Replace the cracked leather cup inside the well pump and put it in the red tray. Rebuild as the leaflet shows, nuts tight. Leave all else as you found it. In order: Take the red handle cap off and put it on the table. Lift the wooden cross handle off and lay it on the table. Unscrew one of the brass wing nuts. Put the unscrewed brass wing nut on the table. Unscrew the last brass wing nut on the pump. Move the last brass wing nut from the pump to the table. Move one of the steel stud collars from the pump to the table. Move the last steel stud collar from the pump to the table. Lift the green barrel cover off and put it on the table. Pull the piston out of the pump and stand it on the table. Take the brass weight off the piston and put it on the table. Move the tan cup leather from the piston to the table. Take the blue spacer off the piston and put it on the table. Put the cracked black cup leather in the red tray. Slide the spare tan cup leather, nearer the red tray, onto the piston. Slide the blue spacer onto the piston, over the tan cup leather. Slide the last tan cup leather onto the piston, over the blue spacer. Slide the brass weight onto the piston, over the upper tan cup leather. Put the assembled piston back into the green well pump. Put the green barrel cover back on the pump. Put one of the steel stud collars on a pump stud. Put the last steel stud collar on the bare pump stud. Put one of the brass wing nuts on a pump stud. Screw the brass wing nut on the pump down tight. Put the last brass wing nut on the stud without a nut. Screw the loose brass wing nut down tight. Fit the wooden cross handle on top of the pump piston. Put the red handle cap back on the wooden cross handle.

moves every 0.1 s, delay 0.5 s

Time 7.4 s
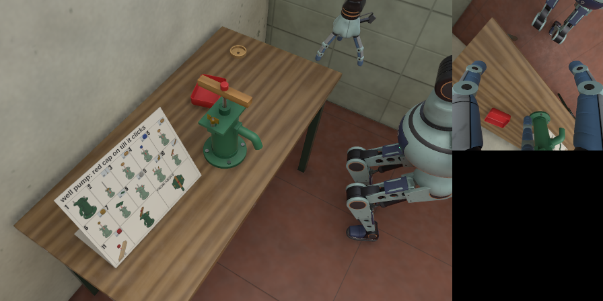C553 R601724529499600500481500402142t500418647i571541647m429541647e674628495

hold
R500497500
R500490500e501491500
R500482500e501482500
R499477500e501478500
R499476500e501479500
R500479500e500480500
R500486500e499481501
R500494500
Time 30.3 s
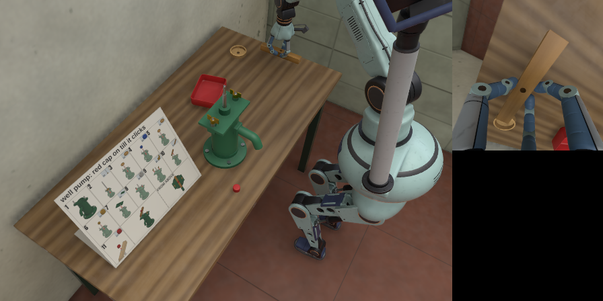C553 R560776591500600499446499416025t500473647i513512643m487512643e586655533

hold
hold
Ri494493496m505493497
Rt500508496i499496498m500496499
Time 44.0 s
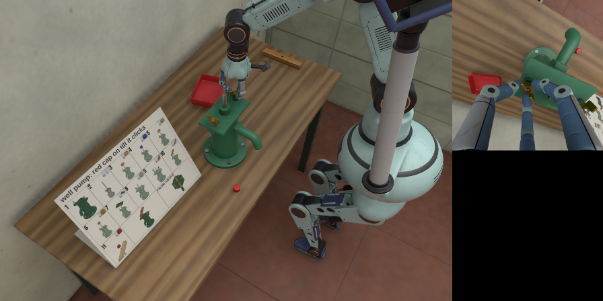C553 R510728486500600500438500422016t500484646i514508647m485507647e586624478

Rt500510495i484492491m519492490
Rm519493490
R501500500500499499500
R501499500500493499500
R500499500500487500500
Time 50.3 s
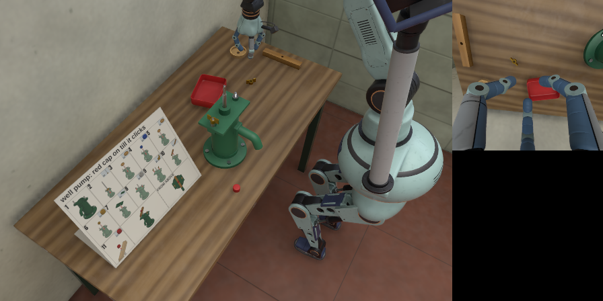C553 R521729541500600500416500446045t500469647i526515647m474515647e584629495

R483477453499509500500
R483479452499509500500
R484481452499509500500
R484483451499508500500
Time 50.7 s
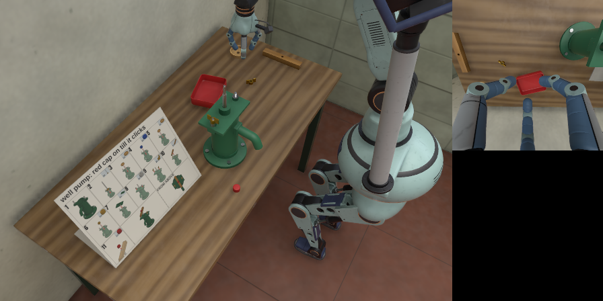C553 R515717524500600501410500456045t500469647i526515647m474515647e588624487

R483484451500508500500
R482487450500509500500
R482491449499509500500
R482498449499509500500
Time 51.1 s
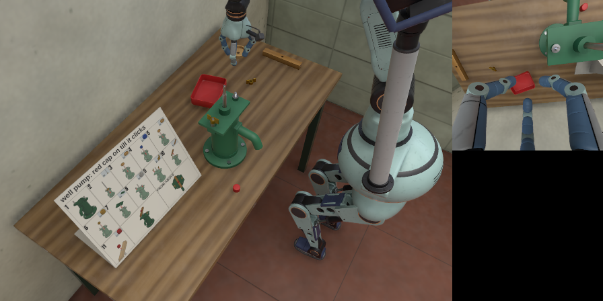C553 R508707503500600500405500469045t500469647i526515647m474515647e589623481

R483508452499509500500
R486522459499509501500
R489534469500508501500
R494539481500507500500
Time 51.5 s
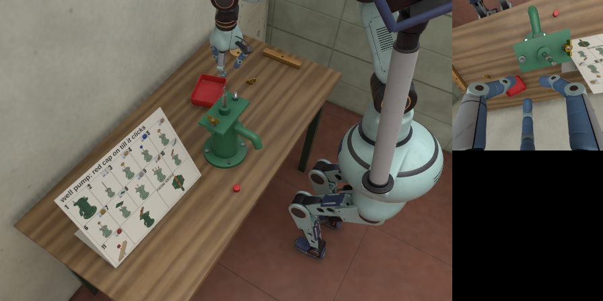C553 R500701481500600501402500482045t500469647i526515647m474515647e585624476

R497537491499506500500
R499527497499504501500
R500515500500502501500
R501507500500501500500
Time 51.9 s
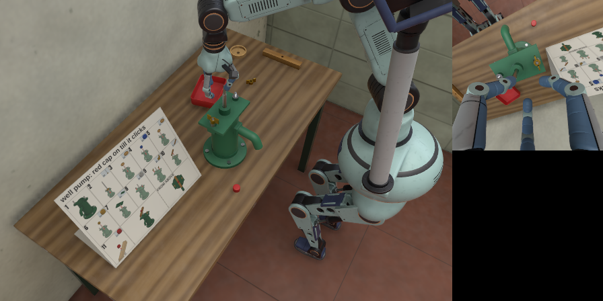C553 R493707461500600500400500496045t500469647i526515647m474515647e577628470

R500502500
hold
hold
hold
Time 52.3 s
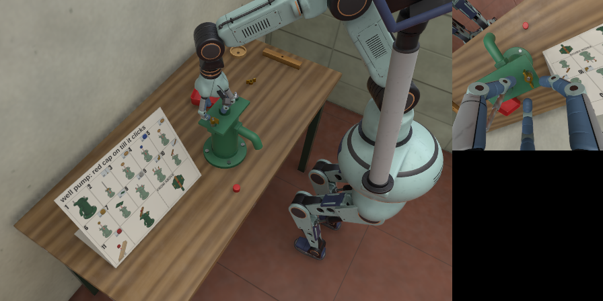C553 R492720457500600500400500503045t500469647i526515647m474515647e573630469

R507504496
R513508493
R511512494
R504514497
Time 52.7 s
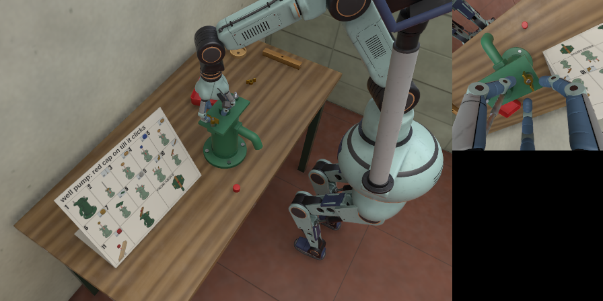C553 R492721458500600500400500504045t500469647i526515647m474515647e573631470

R497511498
R492504498
R491500498
R493500497
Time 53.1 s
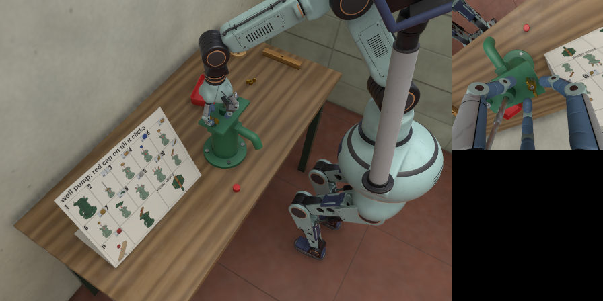C553 R496725455500600500400500504045t500469647i526515647m474515647e575629469

R494500496
R494500495
R495500494m501503500
R497500494
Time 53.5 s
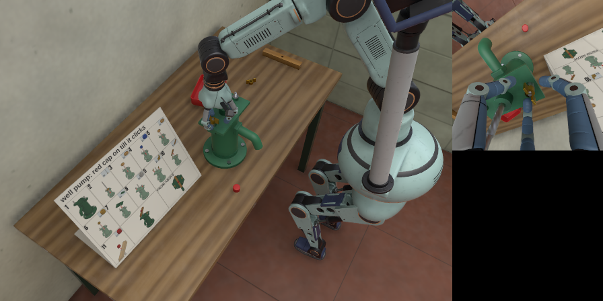C553 R493727455500600500400500504045t500469647i526515647m474515647e572631468

R498500496m502503499
R499500498m503502499
hold
hold
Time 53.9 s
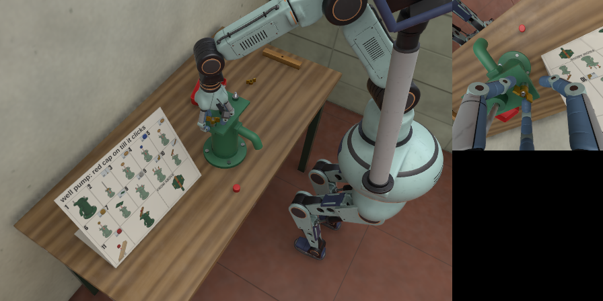C553 R491727453500600500400500504045t500469647i526515647m472514647e570633468

Rm503501500
R500500498
R499498492m503500500
R500496485m503500499
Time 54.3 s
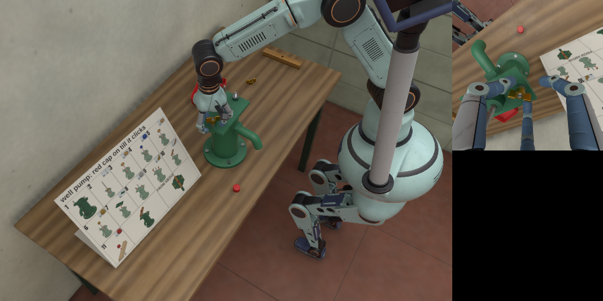C553 R491727452500600500400500504046t500469647i526515647m472516647e569633467

R511497483m504499499
R523499487
R526499502m503498499
R521499518m502497499
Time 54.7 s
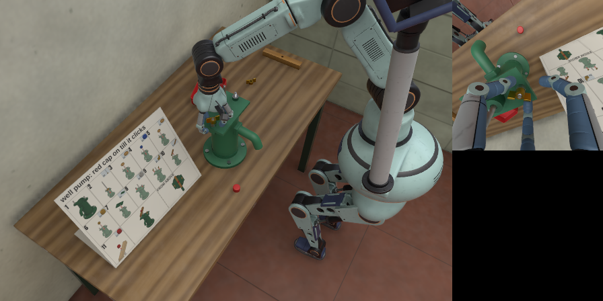C553 R490727450500600500400500504046t500469647i526515647m473517647e569633467

R506500527
R491500527m498497501
R478501515m496498501
R471501500m494500502
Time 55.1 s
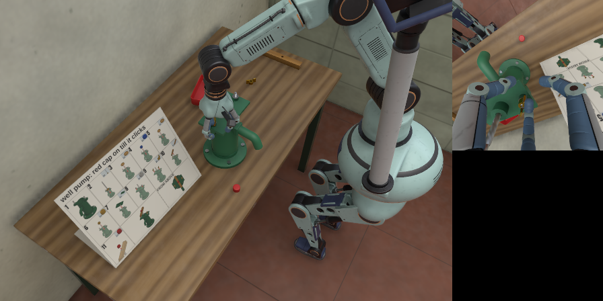C553 R498726446500600500400500504045t500469647i526515647m476518646e575629466

R477501484m495502502
R490500473m496505502
R508499474m499504501
R522499482m501503500
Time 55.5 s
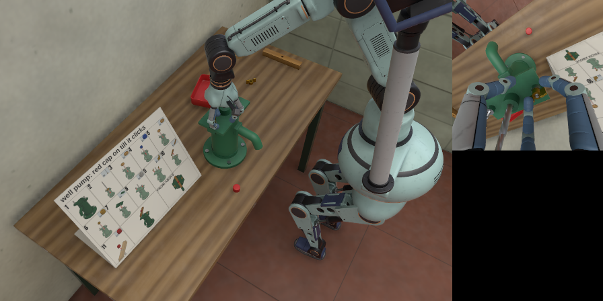C553 R496726455500600500400500504041t500469647i526515647m478512645e574630469

R528499498m503501499
R524499515
R510500525m502497499
R494500528
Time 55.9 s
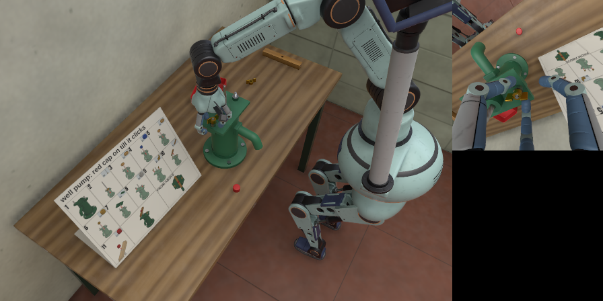C553 R491726447500600500400500504047t500469647i526515647m470515648e570633465

R480501518m498498500
R472501504m497499501
R476501487m497501501
R487500475m498503501
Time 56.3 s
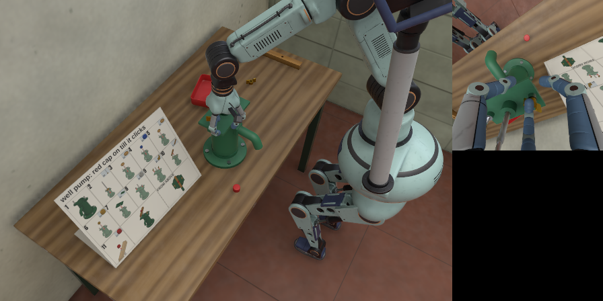C553 R500726451500600500400500504044t500469647i526515647m476517646e577628468

R504499473
R519499479m502502500
R527499495m503501499
R526500511
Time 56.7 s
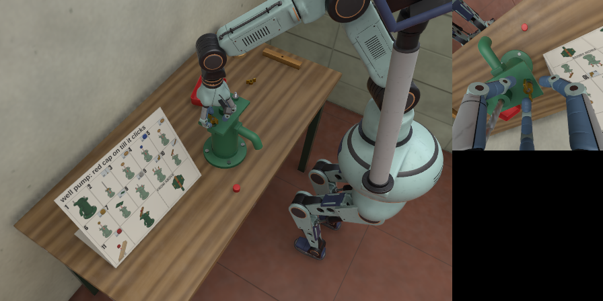C553 R491726453501600500400501504045t500469647i526515647m473512647e570633468

R514500523m503498499
R499500529m500497500
R482500522m498497501
R472501508
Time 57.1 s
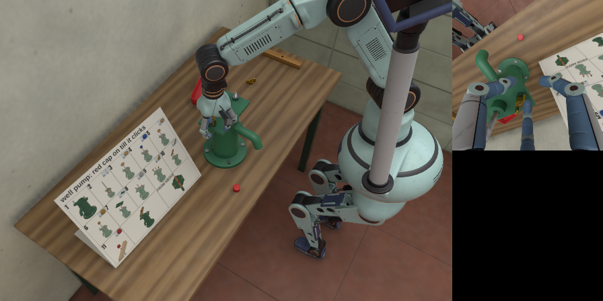C553 R497725445500600500400500504047t500469647i526515647m472518647e574630466

R475501490m496501501
R483500476
R500499472m499503501
R516500477m501503500
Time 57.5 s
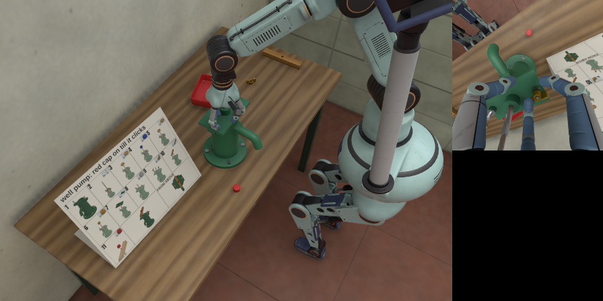C553 R497725455500600500400500504043t500469647i526515647m476514646e575629469

R526499492
R528499507m503500499
R517499521m503498499
R503500528
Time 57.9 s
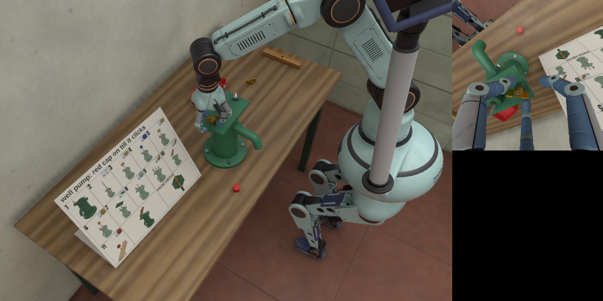C553 R490725448501600500400501504046t500469647i526515647m471515647e569633466

R486501522m499498500
R475501510
R477500498
R486500491
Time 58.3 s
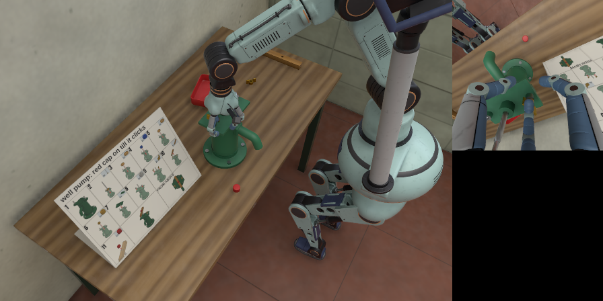C553 R500725449500600500400500504045t500469647i526515647m475517646e577628468

R493500489
R497500491
hold
R500500499
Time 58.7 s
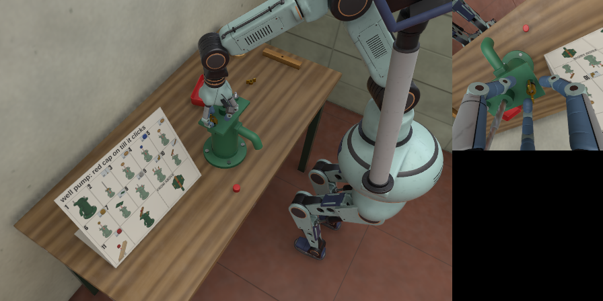C553 R492725455500600500400500504045t500469647i526515647m474515646e572631469

hold
hold
hold
R501500506500502500500t500502500i498499500m501499500
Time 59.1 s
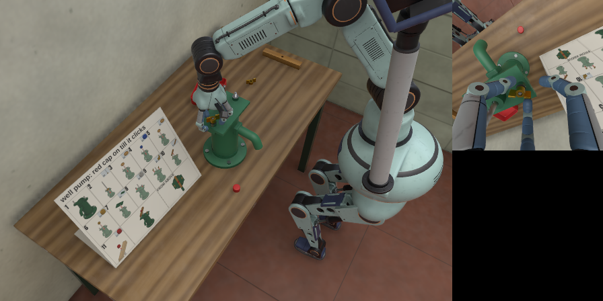C553 R490725451500600500400500504045t500469647i526515647m474515646e570633467

R502501512500504500500t500506498i492496498m507496498
R503503514t500502499i498499499m502499499
R502506512500501500500t500507498i492495497m508495497
R501507507500501500500t500500501i499499500m500499500
R501507502t500505499i493496498m506496498
R500504500t500498501i503502502m497502502
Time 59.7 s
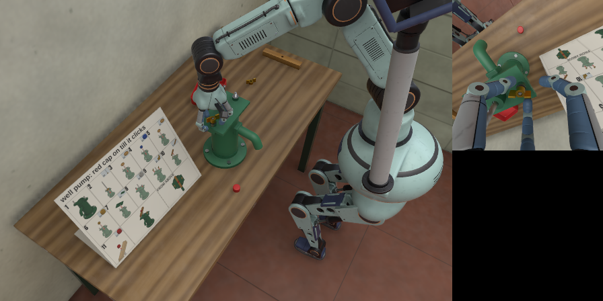C553 R491725453500600500400500506043t500471647i526515646m474515646e571632468

Rt500498501i504502502
R500500500
hold
Rt500505500i496498500m503498500
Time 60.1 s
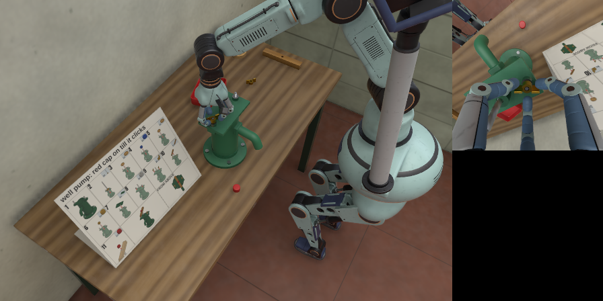C553 R491728457500600500400500508031t500475646i520511645m480511644e570632469

Rt500505500
Rt500505500m503498500
Rt500505500i496498500m503498500
Rt500505500i496498500m503498500
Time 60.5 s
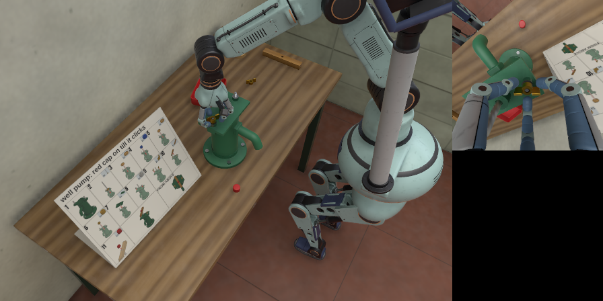C553 R492728457500600500400500508036t500474647i522513646m478513646e570632469

Rt500505500i496498500m503498500
Rt500505500i496497500m503498500
Rt500505500i496497500m503498500
Rt500499500i496497500m504498501
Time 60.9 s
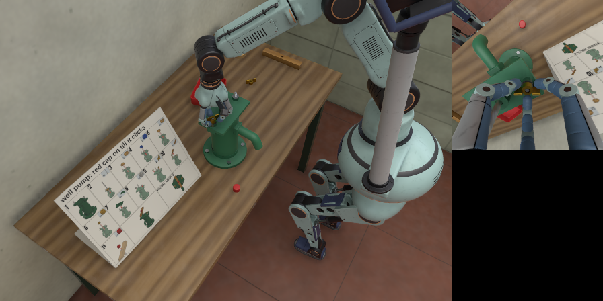C553 R492728457500600500400500508026t500480647i518511646m481511646e570632469

Ri495498500m499501500
Rt500505498i496498498m504498498
Rt500512495i490495494m510494494
Rt500512495i489494493m512493494
